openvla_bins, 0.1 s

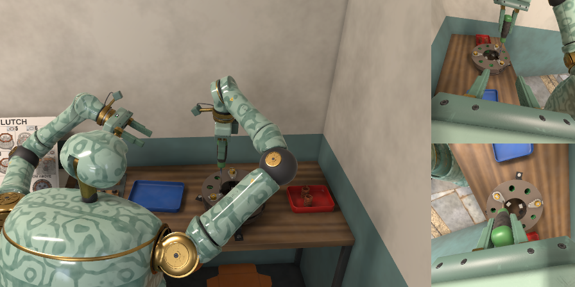R 19 26 1273, -4 83 55, 4 -55 83, 29. L -228 -18 1306, 87 49 5, -26 53 -81, 52. Base. Camera 991, 2 -84 -55

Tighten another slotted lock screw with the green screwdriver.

128 129 127 128 128 127 0 128 128 128 128 128 128 121 128 128 128
